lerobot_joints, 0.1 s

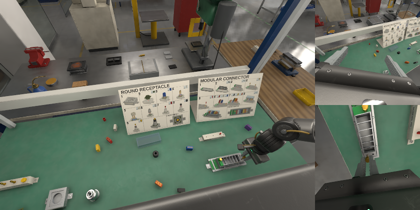R joints 35 77 -86 107 -44 -23 -162, 267 -508 88, 0 0 -100, 100 3 0, 12. L joints 69 130 -90 131 -12 23 -113, 307 508 474, 77 -41 -49, -53 -84 -13, 110. Torso joints 940. Base. Head -11 52. Camera 124 -14 828, 61 -12 -79, -19 -98 0
{"right_j1.pos": 35.5, "right_j2.pos": 77.4, "right_j3.pos": -85.6, "right_j4.pos": 106.7, "right_j5.pos": -44.1, "right_j6.pos": -22.7, "right_j7.pos": -162.4, "right_grip.pos": 10, "left_j1.pos": 69.2, "left_j2.pos": 130.0, "left_j3.pos": -90.3, "left_j4.pos": 131.5, "left_j5.pos": -11.7, "left_j6.pos": 22.7, "left_j7.pos": -113.2, "left_grip.pos": 100, "t1.pos": 939.6, "forward.pos": 0.0, "left.pos": 0.0, "turn_left.pos": 0.0, "pan.pos": -10.9, "tilt.pos": 51.9}

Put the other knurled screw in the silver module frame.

{"right_j1.pos": 35.1, "right_j2.pos": 76.8, "right_j3.pos": -85.7, "right_j4.pos": 105.9, "right_j5.pos": -43.5, "right_j6.pos": -22.7, "right_j7.pos": -162.8, "right_grip.pos": 7, "left_j1.pos": 69.2, "left_j2.pos": 130.0, "left_j3.pos": -90.2, "left_j4.pos": 131.5, "left_j5.pos": -11.7, "left_j6.pos": 22.7, "left_j7.pos": -113.2, "left_grip.pos": 100, "t1.pos": 939.6, "forward.pos": 0.1, "left.pos": 0.0, "turn_left.pos": 0.0, "pan.pos": -10.9, "tilt.pos": 51.9}
